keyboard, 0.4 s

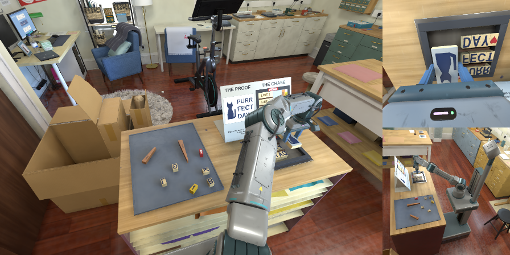R 504 651 646, -1 100 -1, -96 -1 -28, 55. Base. Camera 720, 0 67 75, 100 0 0

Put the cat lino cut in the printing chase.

> a1 f11 s1 x10
